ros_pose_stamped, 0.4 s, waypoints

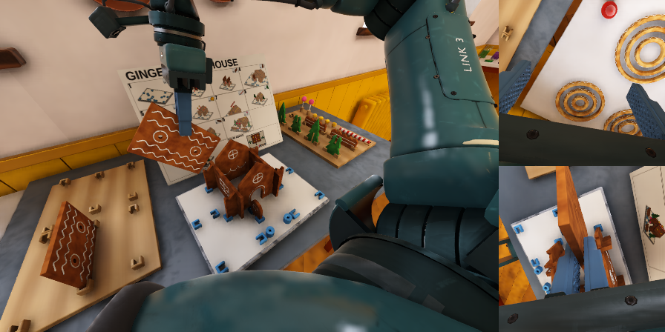R 390 -88 211, -9 23 -97, 99 -8 -11, 7. L 351 391 292, 0 0 -100, -35 94 0, 105. Base. Head -32 43. Camera 100 -44 364, 62 -39 -68, -53 -85 0
right_pose: {position: {x: 0.3904, y: -0.0885, z: 0.2108}, orientation: {x: -0.732, y: -0.670, z: -0.044, w: 0.114}}
right_gripper: {position: 0.0067}
left_pose: {position: {x: 0.3514, y: 0.3913, z: 0.2919}, orientation: {x: 0.176, y: -0.984, z: 0.000, w: 0.000}}
left_gripper: {position: 0.1048}
base: {forward: 0.0000, left: 0.0000, turn_left: 0.000}
head: {pan: -0.563, tilt: 0.746}

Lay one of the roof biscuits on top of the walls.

right_pose: {position: {x: 0.3782, y: -0.1127, z: 0.2017}, orientation: {x: -0.824, y: -0.526, z: 0.052, w: 0.202}}
right_gripper: {position: 0.0070}
left_pose: {position: {x: 0.3511, y: 0.3914, z: 0.2918}, orientation: {x: 0.176, y: -0.984, z: 0.000, w: 0.000}}
